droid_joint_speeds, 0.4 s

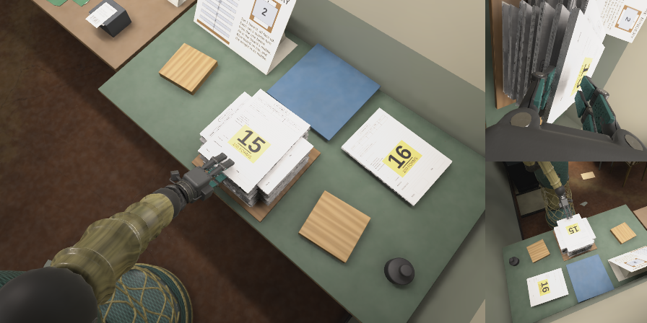R joints 149 3 21 129 33 43 62, 739 -78 195, 84 0 -54, 54 0 84, 47. Torso joints 617. Base. Camera 568 -405 1160, 22 28 -93, 67 -74 -7

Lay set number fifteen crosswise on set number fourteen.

[0.08, 0.01, 0.04, 0.16, 0.02, 0.08, 0.03, 0.58, 0.000, 0.000, 0.000, 0.000]
